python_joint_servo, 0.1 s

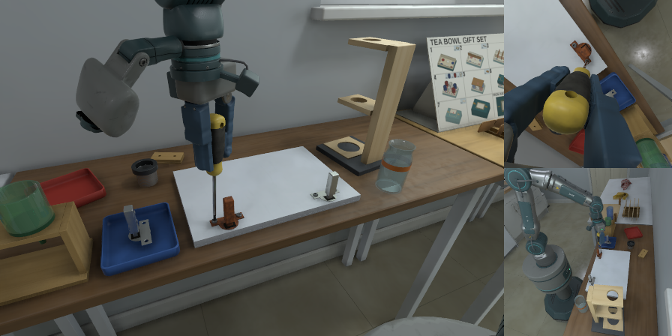R joints -11 9 118 0 53 -15, 452 80 152, 1 0 -100, -44 90 -1, 27. Torso joints 55. Base. Camera 88 210 378, 73 -43 -53, -50 -86 1
arm.servo_j([-0.192, 0.161, 2.056, -0.006, 0.918, -0.260])
arm.gripper.move(0.027)
torso.move(0.055)
base.move(0.000, 0.000, 0.000)

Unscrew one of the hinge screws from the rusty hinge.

arm.servo_j([-0.195, 0.159, 2.068, -0.006, 0.911, -0.816])
arm.gripper.move(0.019)
